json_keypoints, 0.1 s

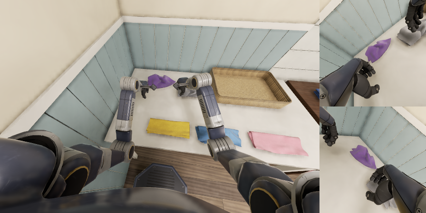R 604 -53 143, 7 7 -100, 93 36 9, 34, tips 15 23 124, 21 71 125, 4 72 125, -13 72 122, -28 74 109. L 562 169 128, 5 -4 -100, -100 1 -5, 33, tips 15 -23 124, 21 -71 125, 4 -71 125, -12 -72 122, -28 -74 109. Base. Head 8 55. Camera 104 10 662, 57 8 -82, 14 -99 0
{"right": {"points": [595.9, -60.8, 262.6, 579.5, -62.4, 140.7, 629.5, -43.0, 145.7], "thumb": [15.2, 22.7, 124.2], "index": [21.1, 71.3, 125.3], "middle": [3.9, 71.9, 125.3], "ring": [-12.7, 71.9, 121.6], "little": [-27.7, 73.6, 109.2]}, "left": {"points": [555.4, 173.6, 247.4, 535.2, 169.0, 126.2, 588.5, 168.6, 129.1], "thumb": [15.2, -23.0, 124.0], "index": [20.8, -71.4, 125.3], "middle": [3.7, -71.3, 125.0], "ring": [-12.4, -72.0, 121.6], "little": [-28.0, -74.1, 109.4]}, "base": [0.0, 0.0, 0.000], "head": [0.139, 0.958]}

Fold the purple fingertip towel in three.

{"right": {"points": [596.0, -61.0, 262.3, 579.7, -62.6, 140.4, 629.5, -43.3, 145.3], "thumb": [15.3, 22.6, 124.2], "index": [20.3, 71.4, 125.2], "middle": [3.8, 71.9, 125.1], "little": [-27.6, 73.5, 109.2]}, "left": {"points": [555.5, 173.5, 247.1, 535.1, 168.9, 125.9, 588.6, 168.5, 128.8], "thumb": [15.3, -22.7, 124.1], "index": [21.3, -71.3, 125.4], "middle": [3.7, -70.7, 124.8], "ring": [-12.4, -72.0, 121.7], "little": [-28.0, -73.9, 109.4]}, "base": [48.2, 0.1, 0.000], "head": [0.139, 0.957]}
